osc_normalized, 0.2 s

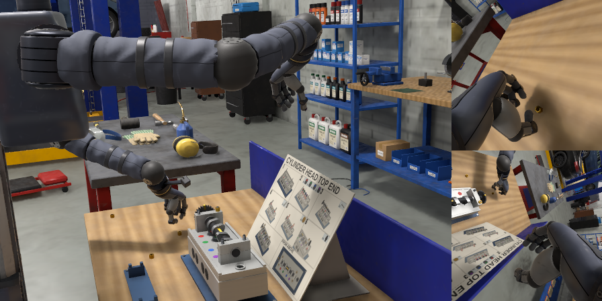R 640 -50 1235, 37 12 -92, -38 92 -4, 44, tips 15 17 124, 21 76 126, 4 76 125, -12 77 122, -27 78 110. L 405 345 823, 0 -1 -100, -67 -74 0, 13, tips 17 -27 107, 17 -67 108, 6 -43 74, -10 -40 66, -21 -39 60. Base. Camera 53 -1274 1452, 30 92 -23, 95 -32 -5

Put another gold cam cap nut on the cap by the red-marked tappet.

[0.000, 0.000, 0.000, 0.000, 0.000, 0.000, 0.08, 0.000, 0.000, 0.000, 0.000, 0.000, 0.000, 0.000, 0.000, 0.000, 0.000, 0.000, 0.000, 0.000, 0.000, 0.000, -0.002, -0.004, -0.094, 0.000, 0.000, 0.000, 0.73, 0.000, 0.000, 0.000, 0.000, 0.000, 0.000, 0.000, 0.000, 0.000, 0.000, 0.000, 0.000, 0.000, 0.000, 0.000, 0.000, 0.000, 0.000]
